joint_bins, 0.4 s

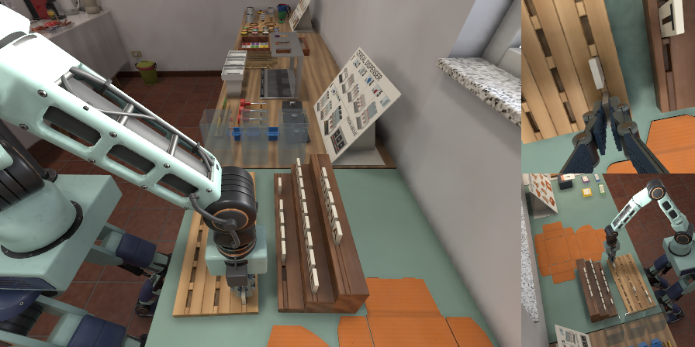R joints 34 31 28 113 -22 41 -87, 467 -86 55, 0 -1 -100, 100 7 0, 7. Torso joints 268. Base. Camera 518 -292 580, -3 72 -69, 100 3 -2

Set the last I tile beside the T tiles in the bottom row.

129 119 134 117 136 147 124 0 128 128 128 128
